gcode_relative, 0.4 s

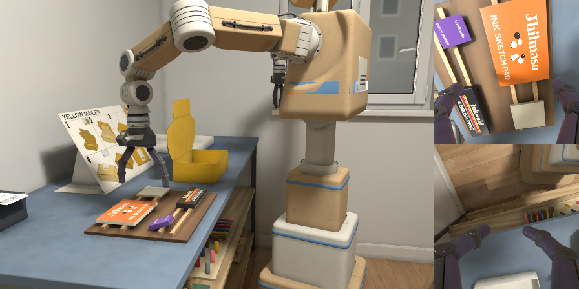R 294 -382 255, 0 0 -100, 0 100 0, 43, tips 0 -30 146, 0 30 147. L 351 519 101, -2 -2 -100, 99 15 -3, 121, tips 0 69 146, 0 -68 147. Base. Camera -266 1194 362, 49 -85 -18, -87 -50 -1

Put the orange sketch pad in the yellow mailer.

T1 G91 G1 X0.0 Y0.0 Z0.0 A0.0 B0.0 C0.0 S44.0
T2 G91 G1 X4.8 Y39.0 Z-13.3 A0.2 B-0.1 C7.0 S121.4
